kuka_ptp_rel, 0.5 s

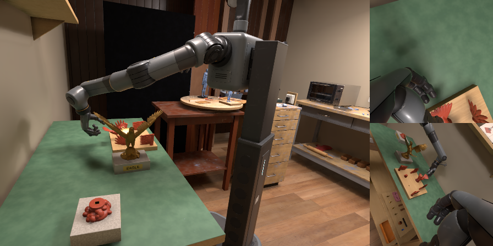R joints 58 87 -44 111 120 -65 -52, 545 -236 402, 17 -2 -98, 10 100 0, 43, tips 17 17 123, 26 77 125, 6 76 124, -13 40 67. L joints 34 58 -38 56 98 -71 62, 576 418 105, -10 -86 -49, -32 -44 84, 36, tips 17 -21 124, 26 -73 125, 6 -73 125, -13 -40 66. Torso joints 801. Base. Camera -402 996 476, 57 -77 -29, -79 -61 7

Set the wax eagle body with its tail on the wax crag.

R: PTP_REL {A1 0.63, A2 -0.94, A3 -0.16, A4 0.69, A5 -1.05, A6 0.25, A7 1.75}
L: PTP_REL {A1 -3.39, A2 12.01, A3 -3.34, A4 20.59, A5 -4.77, A6 6.21, A7 12.81}
L: GRIP(71.4)
L: SET_thumb({thumb_x 0.0, thumb_y 10.9, thumb_z 0.1})
L: SET_index({index_x 0.6, index_y -11.5, index_z 0.1})
L: SET_middle({middle_x 0.0, middle_y -11.5, middle_z 0.1})
SET_torso({t1 -0.9})
